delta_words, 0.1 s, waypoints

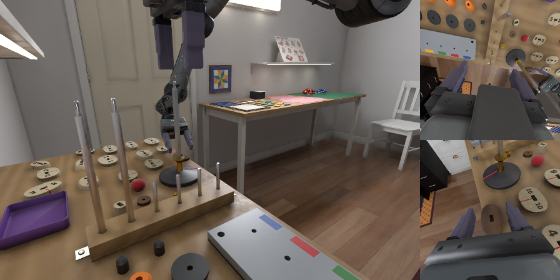R -109 257 722, 34 54 -77, -91 0 -40, 66. L -53 -14 385, 0 100 0, -55 0 83, 94. Base. Camera 297, 0 31 95, 100 2 0

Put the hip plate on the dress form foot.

R down 20 away 1 tipaway 1 cw 1
